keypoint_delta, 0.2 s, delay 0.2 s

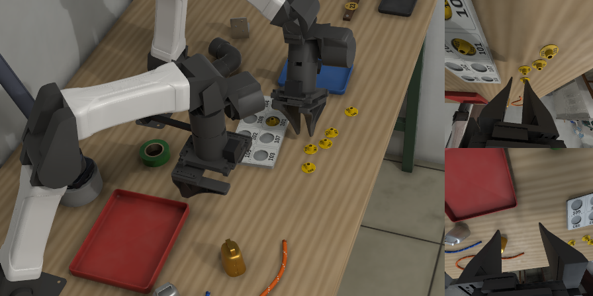R -169 976 896, -4 100 3, 38 -1 92, 75. L 41 1041 1059, -15 86 -49, 91 -8 -41, 25. Camera 1083, -8 71 70, 99 12 0

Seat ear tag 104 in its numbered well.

R500500500 L517511484490504504490500506
